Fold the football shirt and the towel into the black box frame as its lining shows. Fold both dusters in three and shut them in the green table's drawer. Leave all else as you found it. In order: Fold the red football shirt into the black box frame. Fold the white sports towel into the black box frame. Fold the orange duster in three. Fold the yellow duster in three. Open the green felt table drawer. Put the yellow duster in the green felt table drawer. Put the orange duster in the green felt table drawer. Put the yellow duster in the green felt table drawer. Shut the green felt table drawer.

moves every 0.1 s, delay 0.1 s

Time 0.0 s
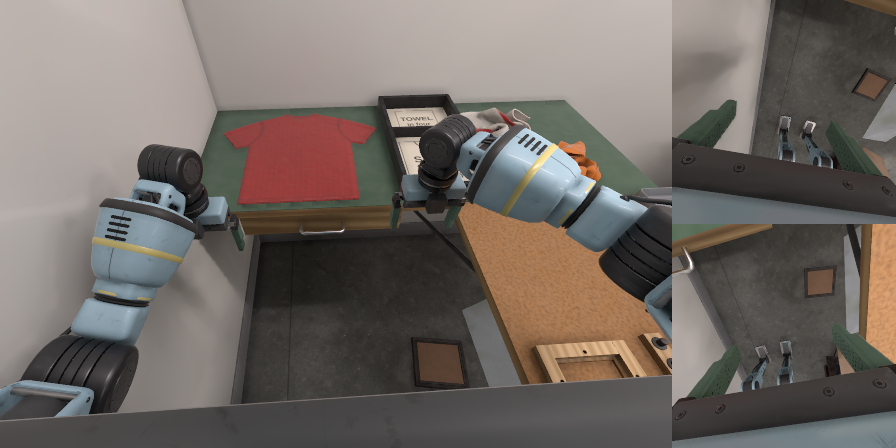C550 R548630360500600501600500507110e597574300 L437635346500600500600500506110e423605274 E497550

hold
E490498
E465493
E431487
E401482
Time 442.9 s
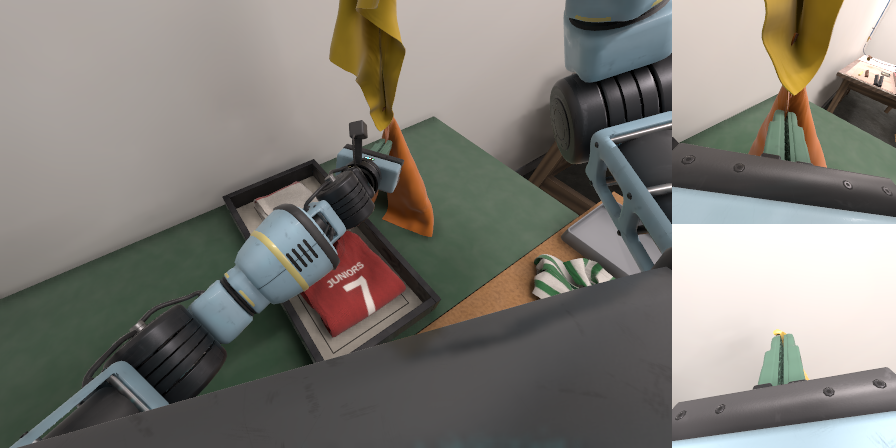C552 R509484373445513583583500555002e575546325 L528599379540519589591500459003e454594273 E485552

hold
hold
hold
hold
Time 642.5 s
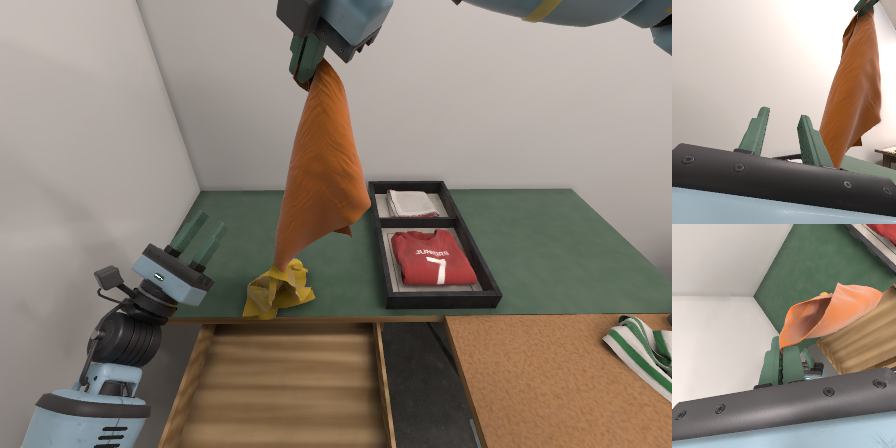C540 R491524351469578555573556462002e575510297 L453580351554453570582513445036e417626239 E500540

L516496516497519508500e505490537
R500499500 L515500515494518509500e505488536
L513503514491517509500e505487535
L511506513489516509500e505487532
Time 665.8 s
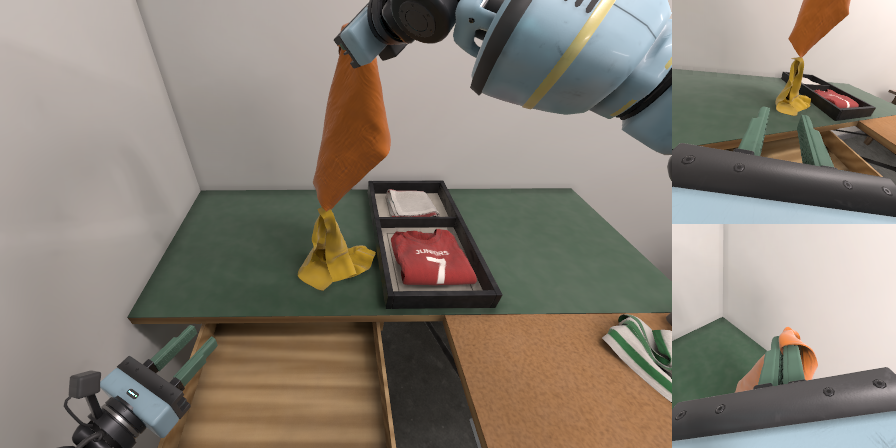C540 R504524394459534585566447553002e585527301 L447618317545506589589500455036e444627196 E500540

R497535506498498501500
R496534505498498501500
R496534505498498500500
R495532505498498500500
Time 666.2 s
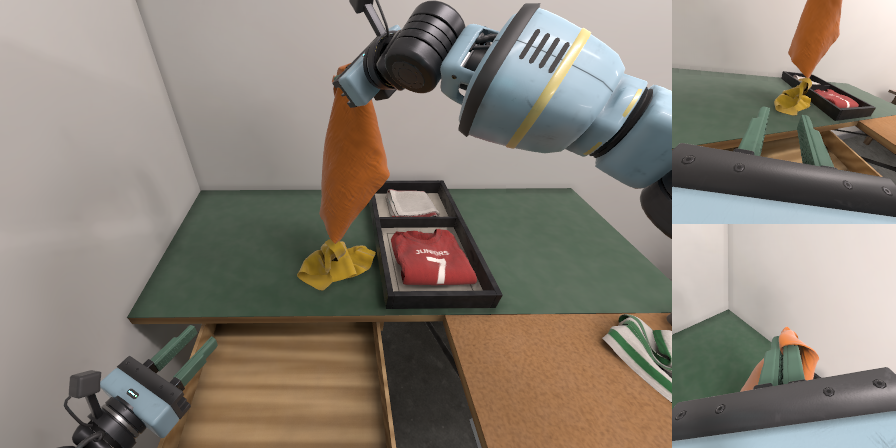C540 R502541397456537582565450557002e585537303 L447618317545506589589500455036e444627195 E500540

R487525500
R479516495e488505503
R474511493500500500500e485502503
R474511493
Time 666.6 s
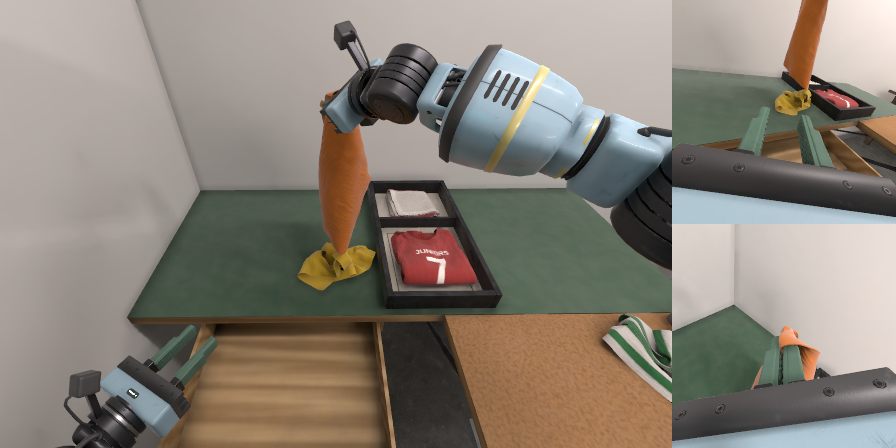C540 R495550396455537581564451559002e580540305 L447618317545506589589500455036e444627196 E500540

R475514493
R475512493
R474512493
R474512492
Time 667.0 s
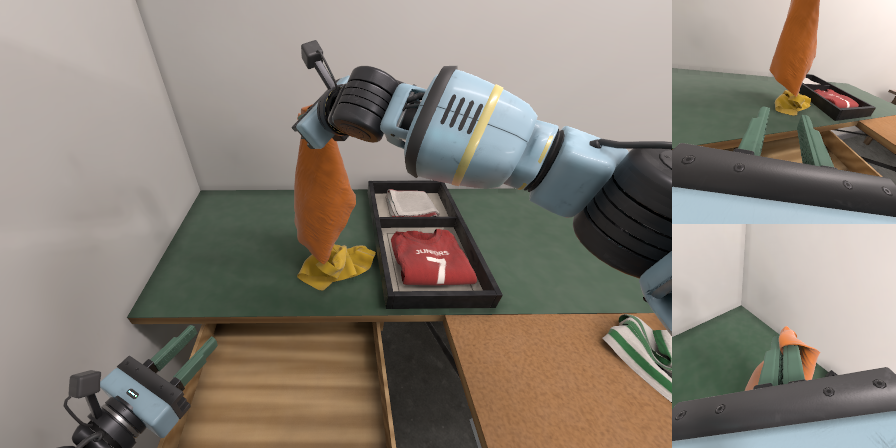C540 R483555392455538581564451559002e572544306 L447618317545506589589500455036e444627195 E500540

R475512492
R475511493
R475512493e479504500
R476512494e481503500
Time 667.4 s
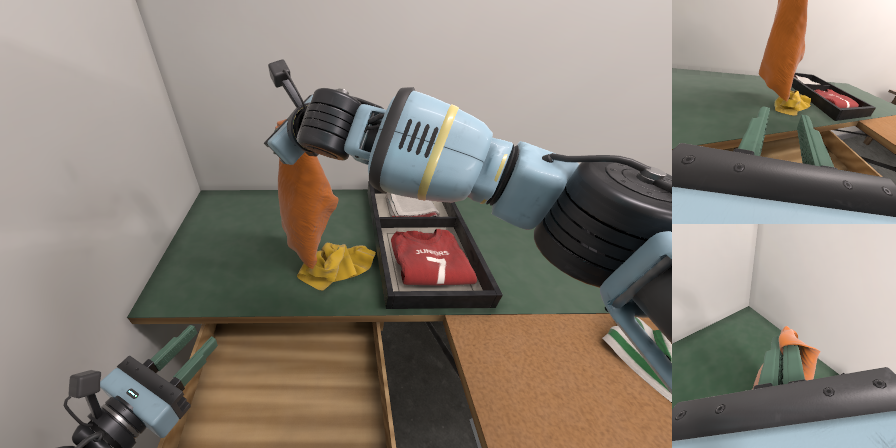C540 R472561389455538581564451559002e564547306 L447618317545506589589500455036e444627196 E500540

R485507496
hold
hold
hold
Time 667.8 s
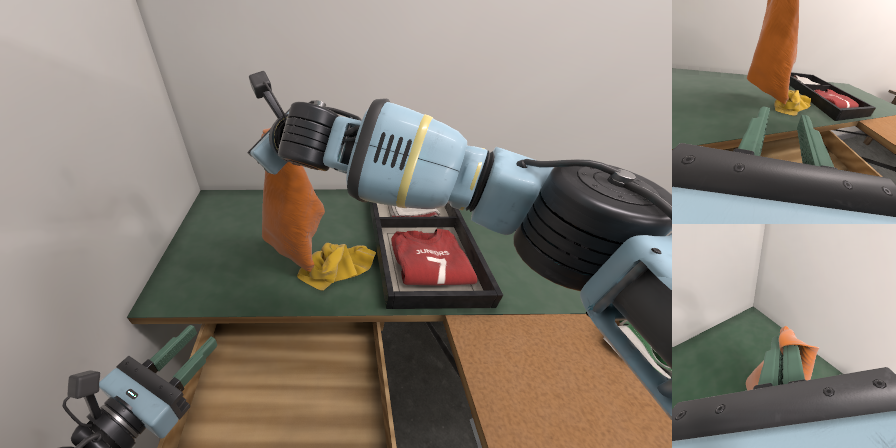C540 R468562388455537581564451559002e561547306 L447617317545506589589500455036e444627195 E500540

hold
hold
hold
R500500500
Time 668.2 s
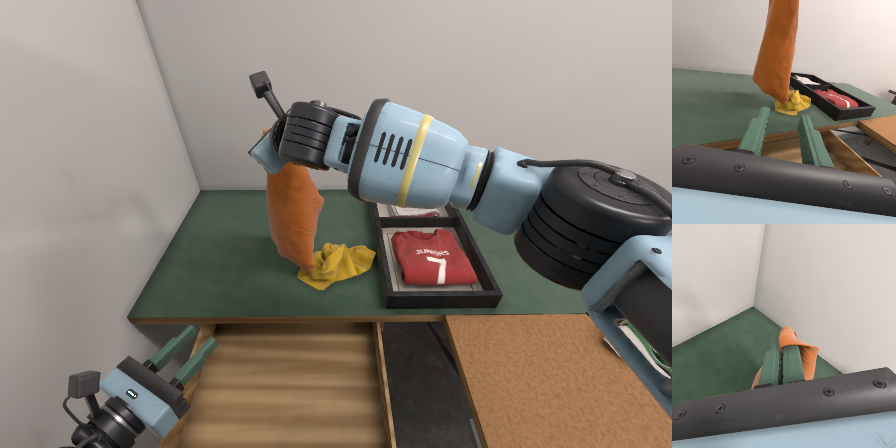C540 R469562388455538581564451559002e561547306 L447617317545506589589500455036e444627195 E500540

hold
hold
hold
hold
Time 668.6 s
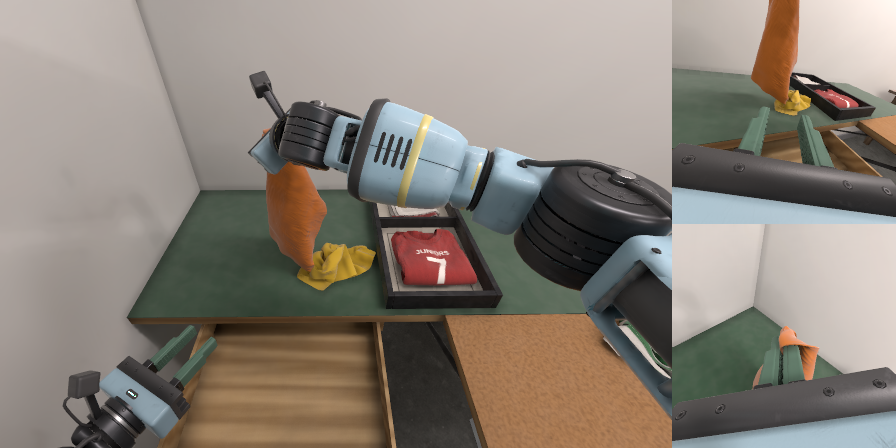C540 R469562388455538581564451559002e561547306 L447617317545506589589500455036e444627195 E500540

hold
hold
hold
hold
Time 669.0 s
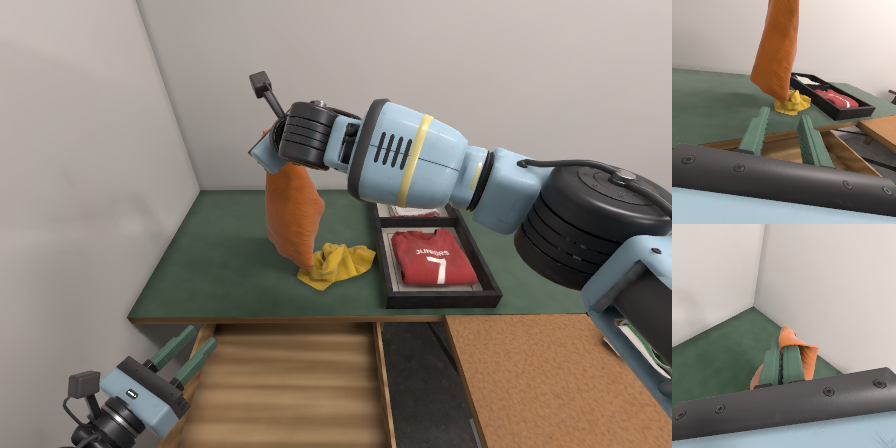C540 R468562388455538581564451559002e561547306 L447617317545506589589500455036e444627195 E500540

hold
hold
hold
hold
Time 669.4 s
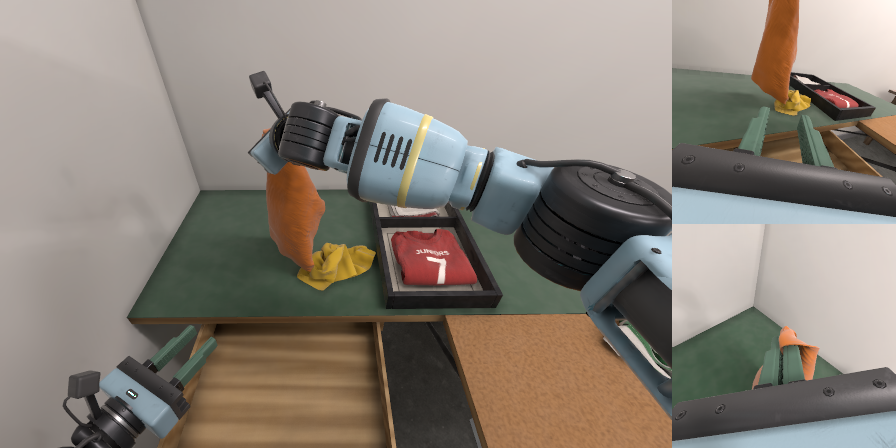C540 R468562388455538581564451559002e561547306 L447617317545506589589500455036e444627195 E500540

hold
hold
hold
hold
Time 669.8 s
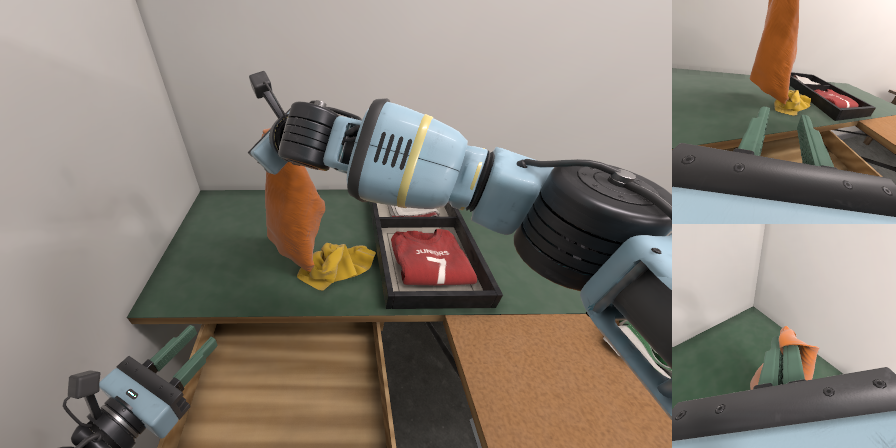C540 R468562388455538581564451559002e561547306 L447617317545506589589500455036e444627195 E500540

hold
hold
hold
hold
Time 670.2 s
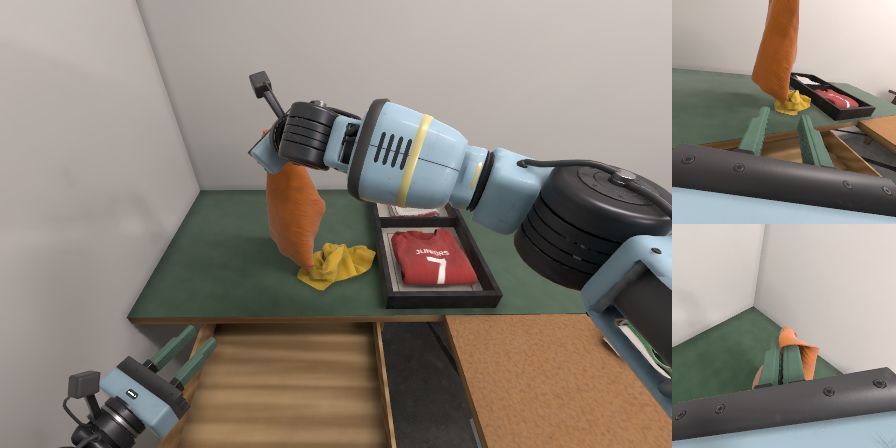C540 R468562388455538581564451559002e561547306 L447617317545506589589500455036e444627195 E500540

hold
hold
hold
hold
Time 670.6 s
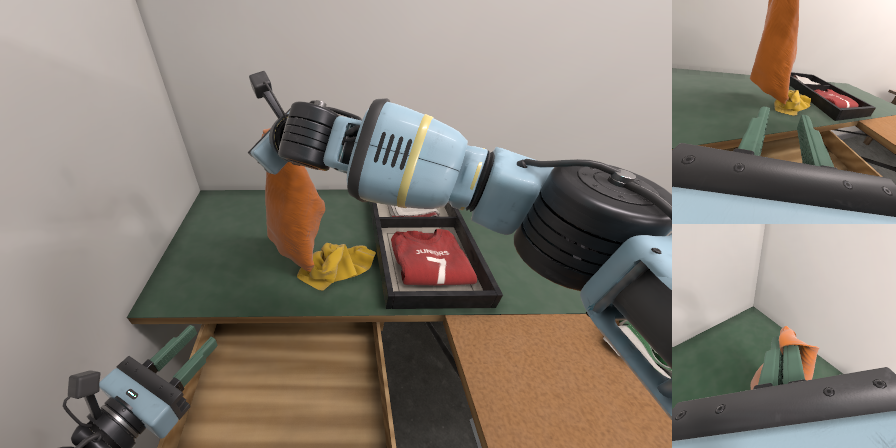C540 R468562388455538581564451559002e561547306 L447617317545506589589500455036e444627195 E500540

hold
hold
hold
hold
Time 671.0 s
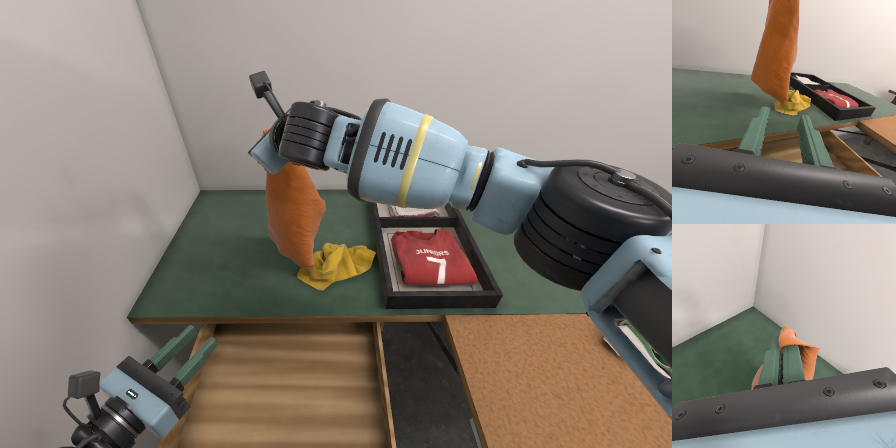C540 R468562388455538581564451559002e561547306 L447617317545506589589500455036e444627195 E500540

hold
hold
hold
hold
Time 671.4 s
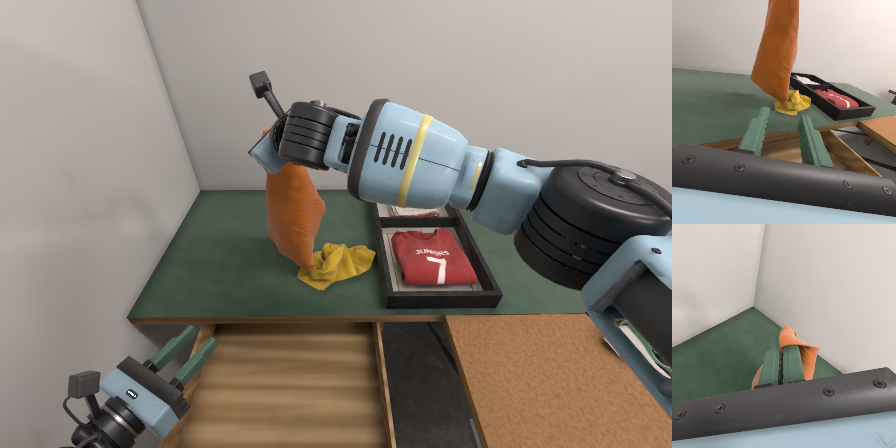C540 R468562388455538581564451559002e561547306 L447617317545506589589500455036e444627195 E500540

hold
hold
hold
hold
